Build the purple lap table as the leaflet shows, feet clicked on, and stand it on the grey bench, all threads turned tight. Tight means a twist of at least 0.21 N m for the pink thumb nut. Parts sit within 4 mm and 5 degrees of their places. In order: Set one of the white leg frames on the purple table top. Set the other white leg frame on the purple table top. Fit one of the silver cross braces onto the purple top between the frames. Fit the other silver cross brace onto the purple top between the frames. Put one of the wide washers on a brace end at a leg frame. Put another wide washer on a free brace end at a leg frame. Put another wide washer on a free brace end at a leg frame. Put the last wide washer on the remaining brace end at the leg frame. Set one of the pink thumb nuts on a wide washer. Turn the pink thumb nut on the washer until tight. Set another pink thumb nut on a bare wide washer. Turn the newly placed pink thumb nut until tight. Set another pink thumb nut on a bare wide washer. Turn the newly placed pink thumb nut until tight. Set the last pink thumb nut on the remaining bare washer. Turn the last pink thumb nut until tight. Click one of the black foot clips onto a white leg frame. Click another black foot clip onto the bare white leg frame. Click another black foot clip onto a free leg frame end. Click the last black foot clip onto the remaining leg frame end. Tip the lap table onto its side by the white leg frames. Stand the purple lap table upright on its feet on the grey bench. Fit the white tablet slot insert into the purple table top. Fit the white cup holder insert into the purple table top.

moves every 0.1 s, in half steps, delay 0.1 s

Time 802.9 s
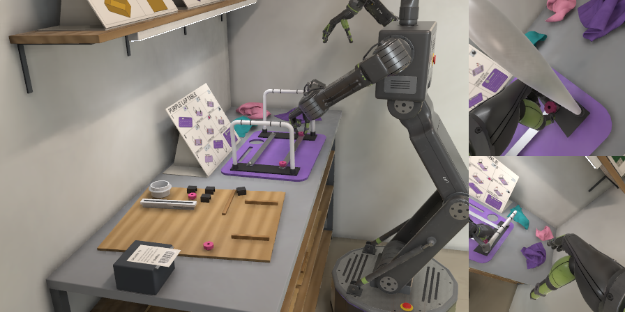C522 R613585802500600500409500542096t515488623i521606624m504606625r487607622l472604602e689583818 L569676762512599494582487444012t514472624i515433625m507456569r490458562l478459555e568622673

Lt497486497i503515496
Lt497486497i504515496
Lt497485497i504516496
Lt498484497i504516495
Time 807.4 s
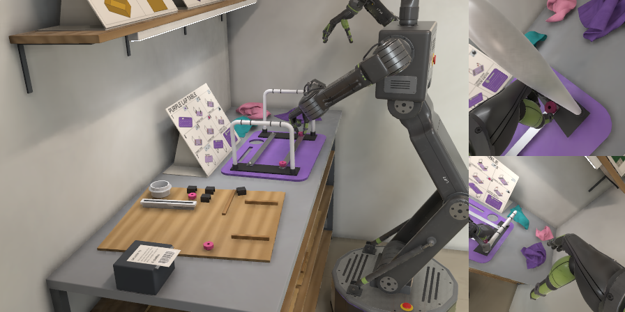C522 R613584802500600500409500542096t515488623i521606624m504606625r487607622l472604602e689583818 L569676762512599494582487444009t508469625i523435626m507456569r490458562l478459555e568622674

hold
Lt501488498i499514496
Lt498493499i500508498
Lt492499499i503502499
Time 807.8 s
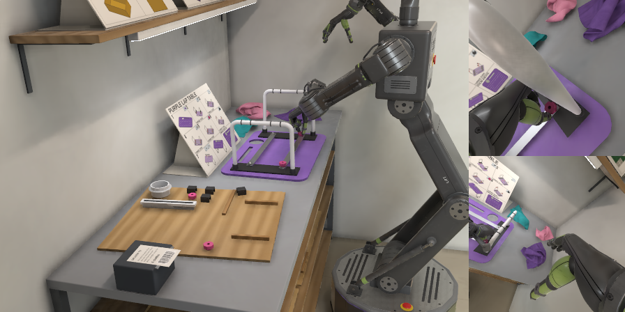C522 R613585802500600500409500542096t515488623i521606624m504606625r487607622l472604602e690583818 L569675762512599494582487444006t505467625i528438626m507456569r490458562l478459555e568622674

Lt491501499i504500500
Lt497504499i500496499
Lt507508500i493493500
Lt514508500i486492500
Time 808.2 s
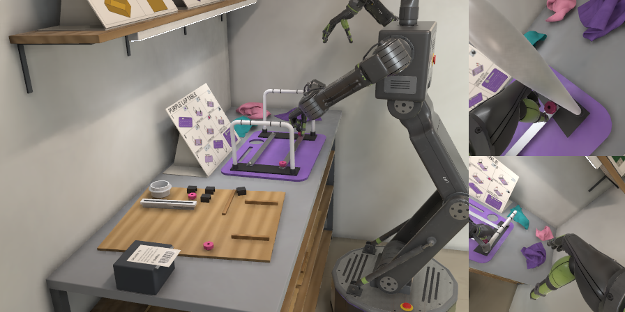C522 R613585802500600500409500542096t515488623i521606624m504606625r487607622l472604602e689583818 L569676762512599494582487444008t498469625i531436625m507456569r490458562l478459555e568622674

Lt515507500i486494500
Lt499499500i501501500m500500501
Lt504502500i497500500m500501504r500500502l501501502
Lt504502500i496500500m500501505l501502503
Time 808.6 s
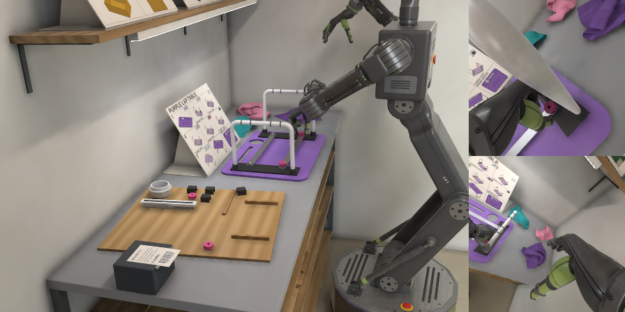C522 R613585802500600500409500542096t515488623i521606624m504606625r487607622l472604602e690583818 L569676762512599494582487444017t508475625i521430626m507456570r490458562l478459556e568622674

Li494499499
Lt503492499i497504499r500502503l500501502
L500498500t501492499i500511500
L500498502
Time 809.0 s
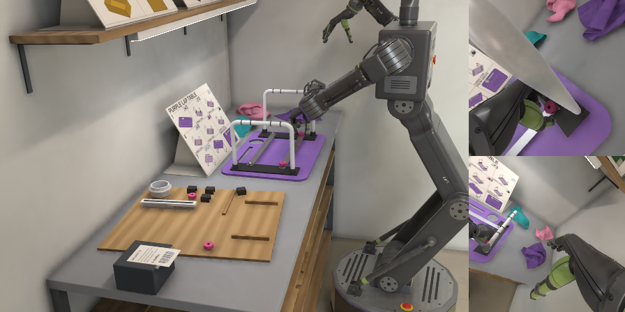C522 R613584802500600500409500542096t515488623i521606624m504606625r487607622l472604602e689583818 L569676762512599494582487444015t515473625i515431625m507457574r490459565l479461559e568622674

Lt501494499i501504499
Lt503477493i504517493m500500497r500500498l501499499
L502500498500504500500t505462484i506531485r500500497l501499497
L502498498500508500500t505458480i506536482m500500497
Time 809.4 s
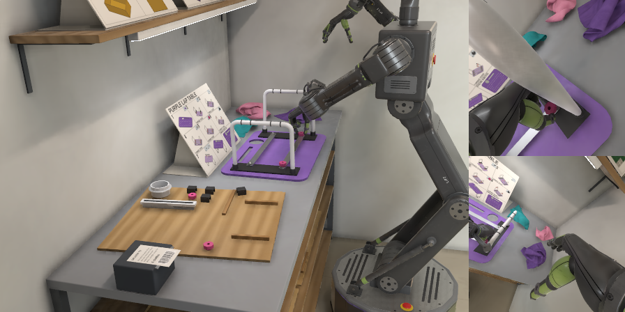C522 R613584802500600500409500542096t515488623i521606624m504606625r487607622l472604602e689583818 L569676762511599494582487444012t515472625i516434625m507456573r490460565l479461559e568622674

L502498500500514500500t505458479i506537481m500500497r500500497l501500497
L500498500502520500500t505459480m500500497r500500497
L502498500502522500500t504459480m500500497l500500498
L502500502502522500500m500500497r500500497l500500498
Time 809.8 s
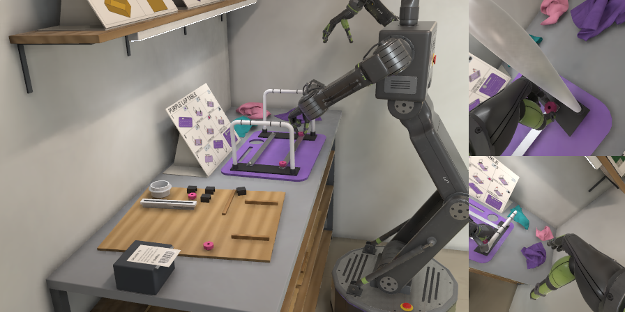C522 R613584802500600500409500542096t515488623i521606624m504606625r487607622l472604602e690583818 L569676762511599493575487435010t517471624i515434625m507456569r490460561l479461555e567621672

L502500502502518500500
L502500500500512500500t502459480m500500497r500499497l500499498
L502500500500508500500
L504500502502508500500t501459480m500500497l500499498
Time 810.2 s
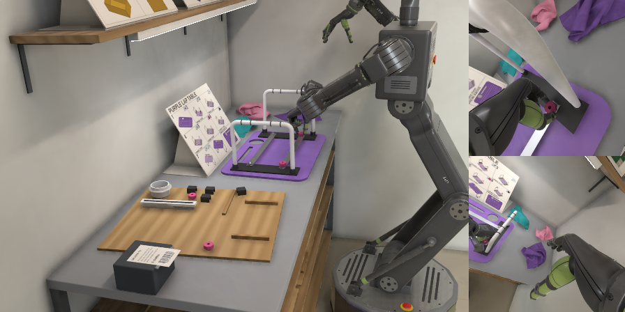C522 R613584802500600500409500542096t515488623i521606624m504606625r487607622l472604602e690583818 L568676762510599491568487428010t518471624i515434625m507456566r490460558l479460553e566620671

L504500500502508500500m500499498r499499498
L504500500502508500500
L504500502502510500500
L504500500502510500500t500459480m500499499r500498499l500499499e494492499
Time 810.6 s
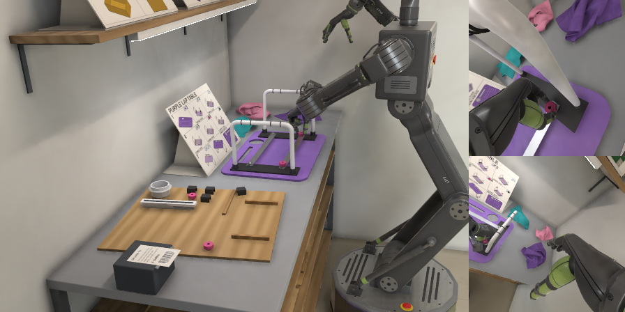C522 R613584802500600500409500542096t515488623i521606624m504606625r487607622l472604602e690583818 L568676762510599491564487424011t518471624i515434625m507455563r490459557l478459551e565620671

L504500500502508500500
L504500500502508500500
L504500500502510500500
L504500500502510502500
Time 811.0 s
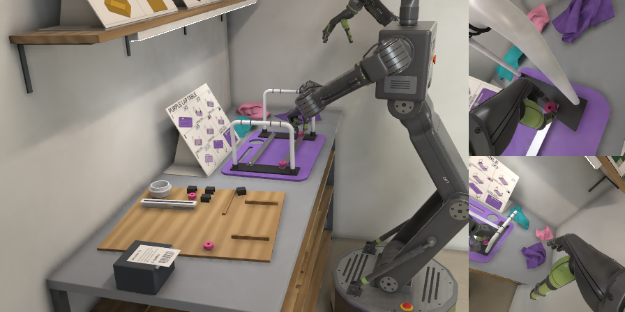C522 R613584802500600500409500542096t515488623i521606624m504606625r487607622l472604602e690583818 L569676762509599491560487421011t518471624i515434625m507455563r490457556l478458550e564619670

L504500500502508502500
L502500500502508500500t499460480
L502500500502510500500
L504500500500510500500
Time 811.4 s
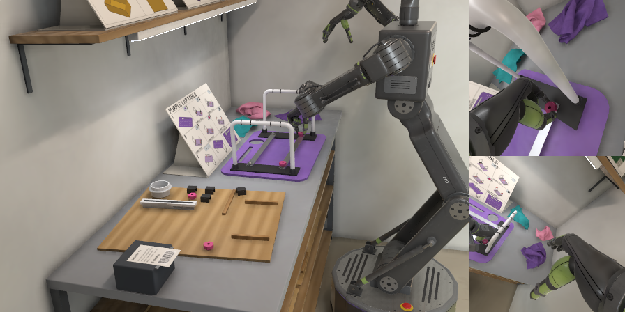C522 R613584802500600500409500542096t515488623i521606624m504606625r487607622l472604602e690582818 L568676762508599490556488418011t518471624i515434625m507455563r490457556l478458550e564618670

L504500502500508500500
L504500502502510500500
L504500500502516500500
L504500500502520500500
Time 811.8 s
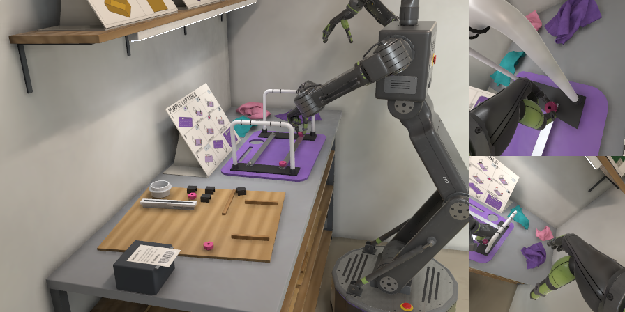C522 R613584802500600500409500542096t515488623i521606624m504606625r487607622l472604602e690583818 L569676762507599490551487415011t518470624i515434625m507455562r490457556l478458550e563618669

L504500500502516500500t498460480i507538480
L504500500502512500500
L504500500502510500500
L504500500502510500500
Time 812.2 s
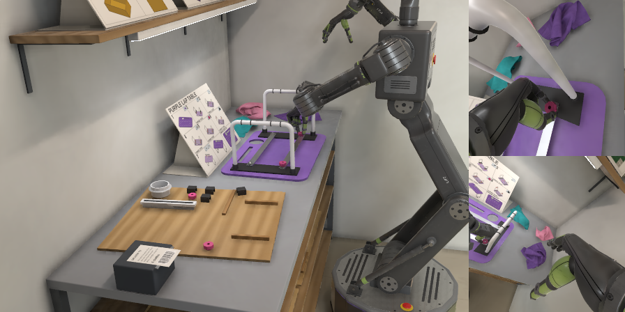C522 R613584802500600500409500542096t515488623i521606624m504606625r487607622l472604602e690582818 L569676762506599489542487410011t518470624i515434625m507455562r490457556l478458550e563617669

L500498498500498500500
Lt497460481
hold
hold
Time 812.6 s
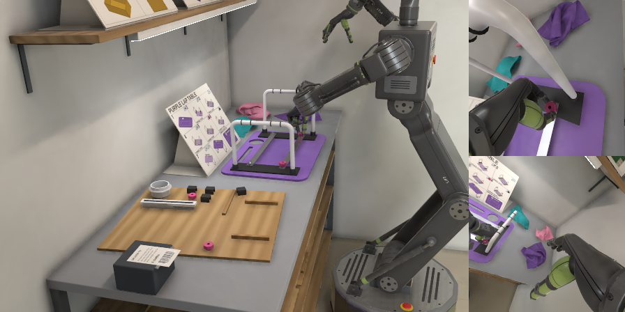C522 R613584802500600500409500542096t515488623i521606624m504606625r487607622l472604602e690582818 L569676762507599488543486411011t517470624i515434625m507455562r490457556l478458550e563617669

hold
Lt497479493i503521493
Lt500501500i500501500
Lt500502500i500498500
Lt500503500i501496500
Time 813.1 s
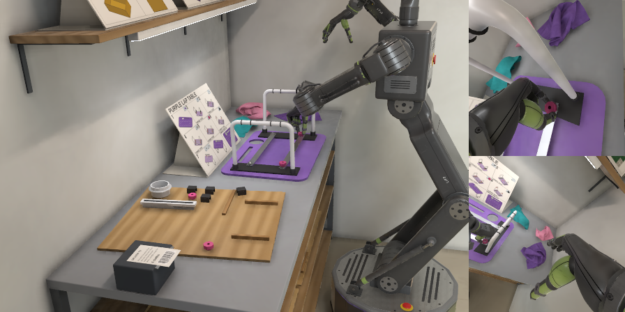C522 R613585802500600500409500542096t515488623i521606624m504606625r487607622l472604602e690583818 L569676762507599488543487411015t518473625i515432625m507455562r490457556l478458550e563617669

Lt499508500i501493500m500501503r500501502l500501501
Lt498508500i501492500m500501506r500503503l500501503
Lt498506500i500497500r500501505l501502506
Lt498501500i499501500m499500506r500501503l501501504
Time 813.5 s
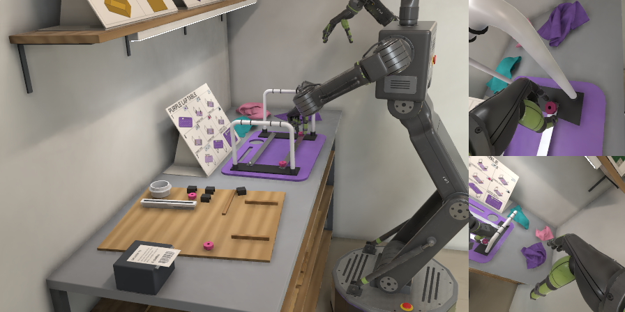C522 R613585802500600500409500542096t515488623i521606624m504606625r487607622l472604602e690583818 L568676762506599489543487410025t516481625i516425625m507456568r490459559l478460553e563617669

Lt499499500m499500505r500499505
Lm500501505r500501505l500500502
Lm500500502r500501505
Lm500500502
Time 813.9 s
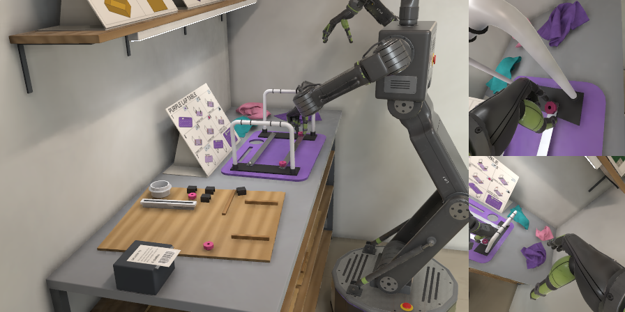C522 R613584802500600500409500542096t515488623i521606624m504606625r487607622l472604602e690583818 L568676762506599489542487410023t515480625i515427625m506457573r490460565l478460557e563617669

Ll500500502
L502488498t500501500i500499500
L502470498
L499454494500498500500l501500501
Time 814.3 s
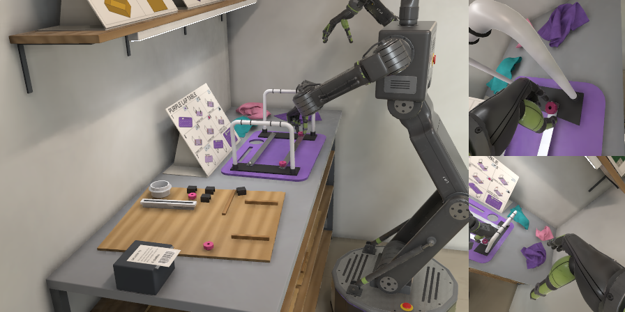C522 R613585802500600500409500542096t515488623i521606624m504606625r487607622l472604602e690583818 L569673762506599489542487410024t515480625i515426625m506456574r490460566l478460559e562616669

L495444487500496500500
L487446467500492500500
L474456435502486500500
L462468412502480500500e471488423
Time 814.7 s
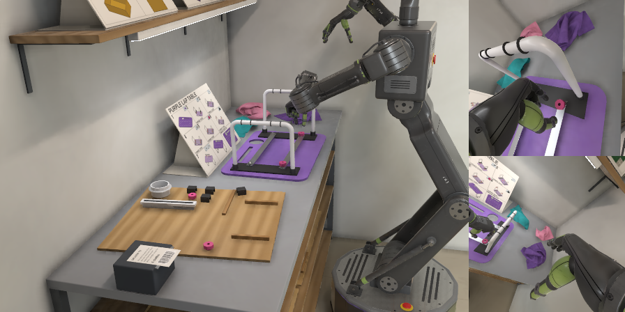C522 R613585803500600500409500542096t515488623i521606624m504606625r487607622l472604602e690583818 L565662755507599490548488413025t515481625i515426625m506456574r490460566l479460559e557613661

L457478404500476500500e476488415
L457482402500476500500e484492414
L457486402500476502500e490494411
L461488406500478502500e496492415
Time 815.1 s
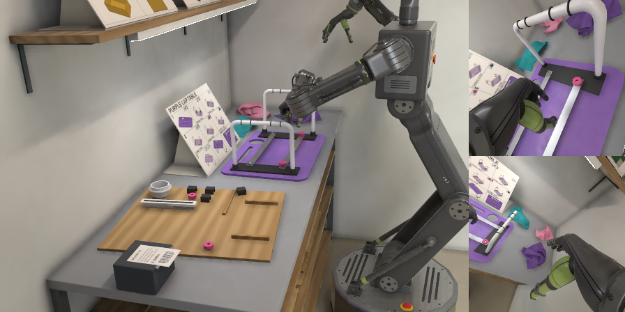C522 R613584802500600500409500542096t515488623i521606624m504606625r487607622l472604602e690582818 L555658733507599492564489424025t515481625i515426625m506456574r490460566l479460559e554611641

L464488416500480500500e499490424
L469492427500480500500e502490436
L474494437500480500500
L485498464500484502500
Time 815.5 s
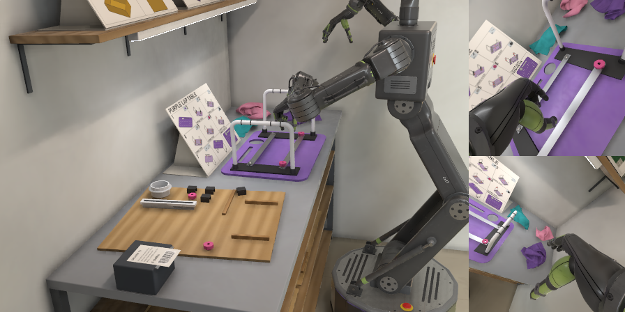C522 R613584802500600500409500542096t515488623i521606624m504606625r487607622l472604602e690582818 L548657717508599494575490435025t515481625i515426625m506456574r490460566l479460559e554609626

L500506500500492502500
L508508517
L509504515500498500500
L507500509
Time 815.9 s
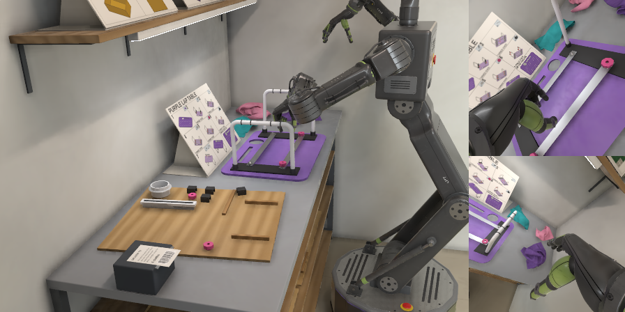C522 R613585803500600500409500542096t515488623i521606624m504606625r487607622l472604602e690582818 L549658719508600494578490438025t515481625i515426625m506456574r490460566l479460559e555611628

hold
hold
hold
hold
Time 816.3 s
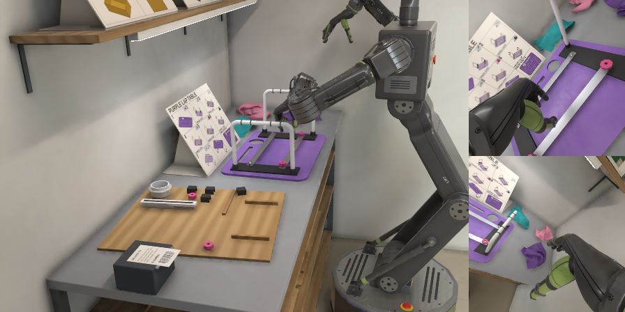C522 R613584802500600500409500542096t515488623i521606624m504606625r487607622l472604602e690582818 L549658719508600494578490438025t515481625i515426625m506456574r490460566l479460559e555611629

L500498498
hold
L500498498
hold
L500498498
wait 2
B499503496
B497510484
